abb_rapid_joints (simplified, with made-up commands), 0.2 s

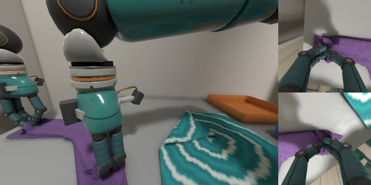R joints 108 22 -85 108 -95 79 67, 322 86 26, 0 0 -100, -73 -68 0, 0, tips 0 -9 146, 12 4 146, -12 3 146. L joints 93 96 -90 115 -88 66 -39, 415 382 28, -1 0 -100, 19 -98 0, 0, tips 0 10 145, 12 -3 146, -12 -2 146. Torso joints 426. Base. Head 6 17. Camera 195 10 204, 95 10 -29, 10 -99 0
T_ROB_R: MoveAbsJ [108.5,21.6,-85.4,107.8,-95.3,79.2,66.8], v10, fine, tool0;
T_ROB_R: g_MoveTo 0.0;
T_ROB_R: Set_thumb [0.0,-8.7,145.7];
T_ROB_R: Set_index [11.5,4.3,146.3];
T_ROB_R: Set_middle [-11.5,3.5,146.3];
T_ROB_L: MoveAbsJ [92.6,95.9,-89.9,115.3,-87.6,65.9,-39.5], v10, fine, tool0;
T_ROB_L: g_MoveTo 0.0;
T_ROB_L: Set_thumb [0.0,9.5,145.2];
T_ROB_L: Set_index [11.5,-2.6,146.0];
T_ROB_L: Set_middle [-11.5,-2.3,145.8];
Set_torso [425.5];
Set_base [0.0,0.0,0.0];
Set_head [5.8,17.1];

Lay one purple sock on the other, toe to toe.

T_ROB_R: MoveAbsJ [107.7,21.0,-86.2,107.6,-96.3,78.6,67.2], v50, fine, tool0;
T_ROB_R: g_MoveTo 0.2;
T_ROB_R: Set_thumb [0.0,8.3,137.3];
T_ROB_R: Set_index [11.5,-7.2,140.8];
T_ROB_R: Set_middle [-11.5,-7.8,140.9];
T_ROB_L: MoveAbsJ [91.4,95.5,-90.3,115.5,-88.5,64.7,-39.1], v50, fine, tool0;
T_ROB_L: Set_thumb [0.0,-6.0,137.7];
T_ROB_L: Set_index [11.5,8.6,140.6];
T_ROB_L: Set_middle [-11.5,7.9,140.5];
Set_base [-0.1,0.0,0.0];
